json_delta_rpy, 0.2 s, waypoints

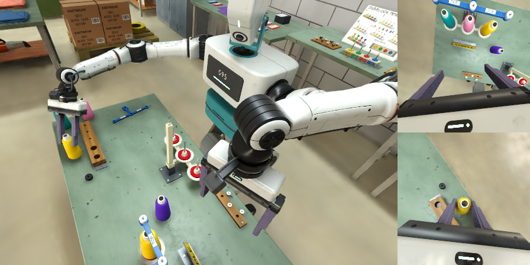R 706 -228 837, 34 38 -86, 75 -66 0, 44. L 410 390 1048, 0 0 -100, 34 -94 0, 128. Base. Camera 610 525 1499, -42 -58 -70, -84 53 6

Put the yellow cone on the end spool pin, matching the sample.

{"right": {"position": {"x": -70.8, "y": 33.7, "z": 55.0}, "rotation": {"roll": 0.0, "pitch": 0.2, "yaw": 4.4}, "grip": 0.27}, "left": {"position": {"x": 0.1, "y": -0.5, "z": 0.5}, "rotation": {"roll": 0.0, "pitch": 0.2, "yaw": -0.5}}}
